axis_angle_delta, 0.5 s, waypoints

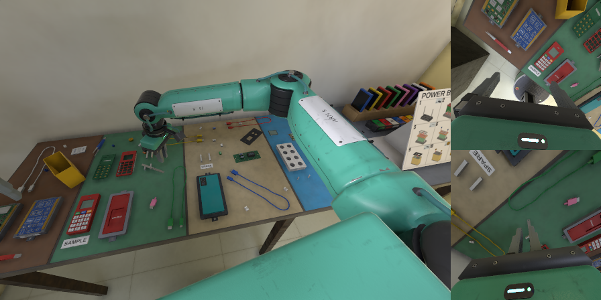R 593 54 87, 2 10 -99, -82 57 4, 14. L 441 410 212, 0 -1 -100, 39 -92 1, 110. Base. Camera 130 -25 559, 65 -23 -73, -33 -94 0

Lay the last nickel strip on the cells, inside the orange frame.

right position: 2.6 5.5 -4.0; rotation: 0.27 0.02 -0.96 2.4
left position: 0.1 0.1 0.1; rotation: -0.66 -0.72 0.22 0.1
base: 0.0 0.0 0.0
